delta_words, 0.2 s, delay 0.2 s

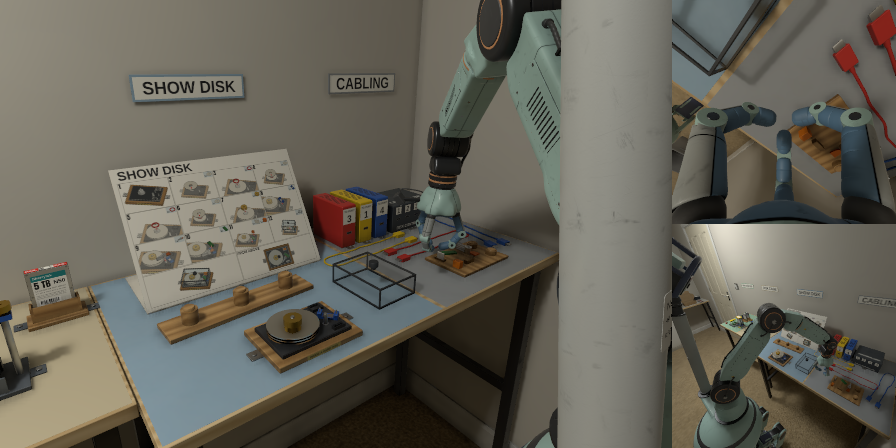R 227 392 898, -4 100 0, 58 2 82, 21, tips 0 -18 133, 16 9 133, -16 9 133. Base. Camera 464, 0 35 94, 100 0 0

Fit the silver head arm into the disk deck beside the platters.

R right 86 down 1 away 83 cw 19 tipright 2 open 1t500500500i500500500m500500500 B500500500
